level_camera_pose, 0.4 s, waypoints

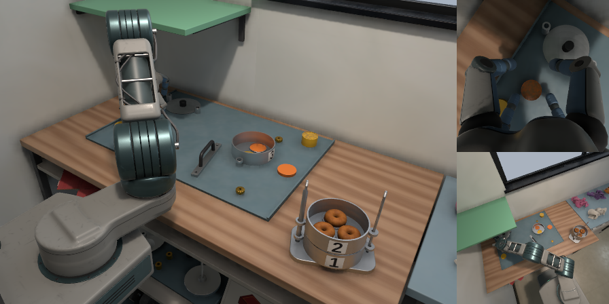R -255 590 1221, 2 87 49, 70 34 -63, 89, tips 0 -54 157, 54 0 157, 0 54 157, -54 0 157. Base. Camera 667, 1 55 84, 100 -2 0
R436648555502587549570534437089t500500500i500500500m500500500r500500500 B500500500

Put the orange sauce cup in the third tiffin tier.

R435653557501587548569534436090
